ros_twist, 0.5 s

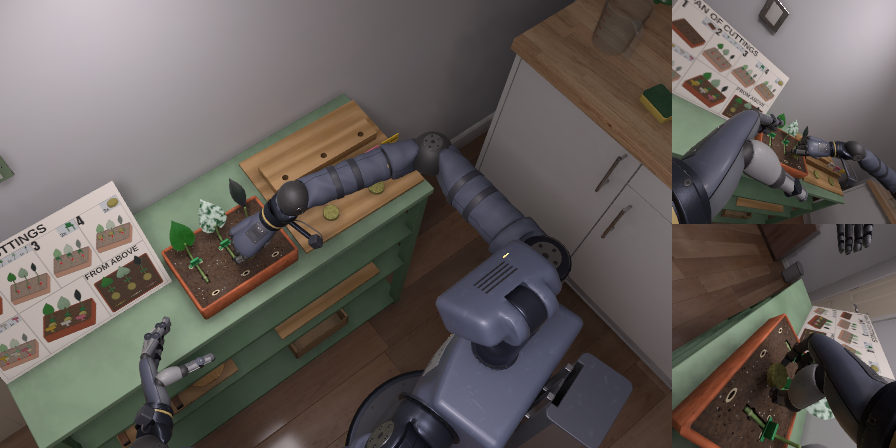R 622 40 96, 38 -4 -92, 9 100 0, 23, tips 15 20 124, 15 71 125, 6 45 63, -10 42 56, -22 42 51. L 516 303 254, 1 -98 -19, -100 -2 6, 96, tips 15 12 123, 21 -106 124, 4 -106 125, -13 -107 122, -28 -104 102. Base. Camera 56 451 1480, 29 -38 -88, -78 -63 2

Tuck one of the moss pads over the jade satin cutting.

right_twist: {linear: {x: 0.078, y: 0.173, z: -0.005}, angular: {x: 0.02, y: 0.01, z: 0.02}}
right_gripper: {position: 0.008}
right_thumb: {thumb_x: 0.000, thumb_y: 0.000, thumb_z: 0.000}
right_index: {index_x: 0.000, index_y: 0.000, index_z: 0.000}
right_middle: {middle_x: 0.000, middle_y: 0.000, middle_z: 0.000}
right_ring: {ring_x: 0.000, ring_y: 0.000, ring_z: 0.000}
right_little: {little_x: 0.000, little_y: 0.000, little_z: 0.000}
left_twist: {linear: {x: 0.000, y: 0.000, z: 0.000}, angular: {x: 0.00, y: 0.00, z: 0.00}}
left_gripper: {position: 0.096}
left_thumb: {thumb_x: 0.000, thumb_y: 0.000, thumb_z: 0.000}
left_index: {index_x: 0.000, index_y: 0.000, index_z: 0.000}
left_middle: {middle_x: 0.000, middle_y: 0.000, middle_z: 0.000}
left_ring: {ring_x: 0.000, ring_y: 0.000, ring_z: 0.000}
left_little: {little_x: 0.000, little_y: 0.000, little_z: 0.000}
cmd_vel: {linear: {x: 0.000, y: 0.000}, angular: {z: 0.000}}
